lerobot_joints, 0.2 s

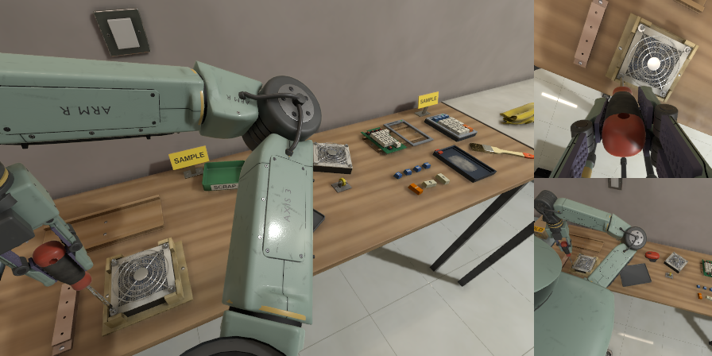R joints 32 107 -58 125 -57 105 76, 487 186 213, 0 0 -100, 44 -90 0, 31. Torso joints 606. Base. Head -20 44. Camera 233 -28 539, 68 -25 -69, -34 -94 0
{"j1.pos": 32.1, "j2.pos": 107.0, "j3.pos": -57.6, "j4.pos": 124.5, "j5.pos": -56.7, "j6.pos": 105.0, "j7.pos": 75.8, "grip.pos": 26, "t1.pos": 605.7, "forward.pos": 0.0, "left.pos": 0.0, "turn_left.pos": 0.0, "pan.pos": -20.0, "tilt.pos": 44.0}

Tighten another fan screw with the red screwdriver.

{"j1.pos": 31.7, "j2.pos": 107.3, "j3.pos": -57.6, "j4.pos": 124.0, "j5.pos": -56.7, "j6.pos": 105.0, "j7.pos": 46.3, "grip.pos": 18, "t1.pos": 604.0, "forward.pos": -0.2, "left.pos": 0.1, "turn_left.pos": 0.0, "pan.pos": -20.0, "tilt.pos": 44.0}
